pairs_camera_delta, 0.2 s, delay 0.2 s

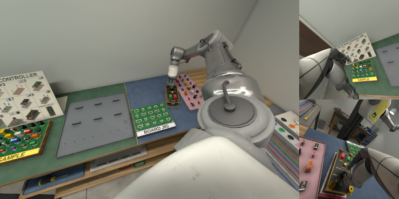R 171 -106 834, -2 71 70, -28 67 -68, 14, tips 15 29 134, 16 71 136, 7 47 80, -11 43 71. L -599 67 239, 0 66 75, 63 58 -51, 104, tips 9 10 133, 25 -112 135, 6 -113 135, -11 -113 131. Base. Head -39 48. Camera 643, 0 -66 -75

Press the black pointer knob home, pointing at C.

R: position x=+1 y=+7 z=+9 rotation rx=+1.6 ry=+0.4 rz=-0.4 grip=-1 thumb thumb_x=+0 thumb_y=+1 thumb_z=+0 index index_x=+0 index_y=+0 index_z=+0 middle middle_x=+0 middle_y=-1 middle_z=+0 ring ring_x=+0 ring_y=+0 ring_z=+0 | L: position x=+0 y=+0 z=+1 rotation rx=+0.0 ry=+0.1 rz=+0.0 | base forward=+0 left=+0 turn_left=+0.0 | head pan=+0.1 tilt=+0.0
